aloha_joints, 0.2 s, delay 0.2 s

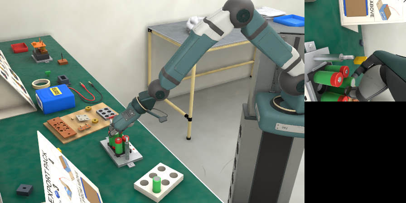R joints 75 39 104 -12 -50, 210 -624 91, -35 -46 -82, 79 -61 -1, 11, tips 15 28 124, 16 63 125, 6 44 63. Torso joints 657. Base. Camera 1190 -342 776, -87 -13 -48, -15 99 1
[1.310, 0.681, 1.813, -0.208, -0.871, 0.11, 0.015, 0.028, 0.124, 0.016, 0.063, 0.125, 0.006, 0.044, 0.063, 0.657, 0.000, 0.000, 0.000]

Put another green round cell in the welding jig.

[1.309, 0.704, 1.810, -0.231, -0.870, 0.00, 0.016, 0.043, 0.120, 0.018, 0.049, 0.121, 0.006, 0.044, 0.063, 0.657, 0.000, 0.000, 0.001]
